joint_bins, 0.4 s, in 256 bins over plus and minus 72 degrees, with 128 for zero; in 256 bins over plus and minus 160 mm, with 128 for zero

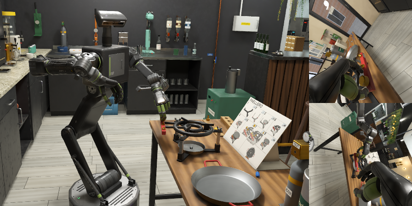R joints 69 97 -61 100 132 -67 -90, 403 -428 313, 42 2 -91, 15 98 9, 27, tips 15 26 125, 21 68 126, 4 68 125, -13 69 122, -27 70 109. L joints 55 2 -63 92 25 -77 14, 509 -117 178, 27 12 -96, -62 78 -8, 44, tips 15 -17 124, 24 -76 125, 7 -76 125, -10 -41 65, -22 -40 58. Torso joints 458. Base. Camera 1275 -1556 734, -48 83 -28, 86 51 5

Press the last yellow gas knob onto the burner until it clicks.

128 128 128 128 128 128 128 72 128 128 128 128 128 128 128 128 128 128 128 128 128 128 128 134 125 132 132 132 118 128 117 128 128 128 128 128 128 128 128 128 128 128 128 128 128 129 128 128 128 128
